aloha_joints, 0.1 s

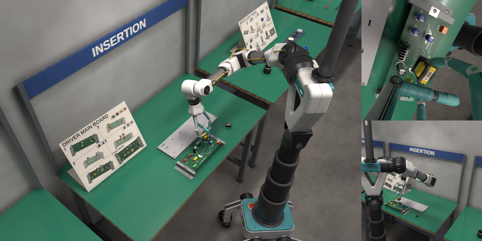R joints 33 52 -52 116 76 -92 -80, 409 -207 138, -22 23 -95, -64 70 32, 54, tips 0 53 154, 21 10 203, -22 10 203. Torso joints 524. Base. Camera 578 1031 1513, -3 -70 -71, -100 4 0
[0.582, 0.907, -0.899, 2.021, 1.318, -1.601, -1.400, 0.31, 0.000, 0.053, 0.154, 0.021, 0.010, 0.203, -0.022, 0.010, 0.203, 0.524, 0.000, 0.000, 0.000]

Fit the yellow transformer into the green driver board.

[0.531, 0.845, -0.969, 1.946, 1.245, -1.538, -1.538, 0.23, 0.000, 0.053, 0.154, 0.014, 0.009, 0.201, -0.014, 0.009, 0.201, 0.524, 0.000, 0.000, 0.000]
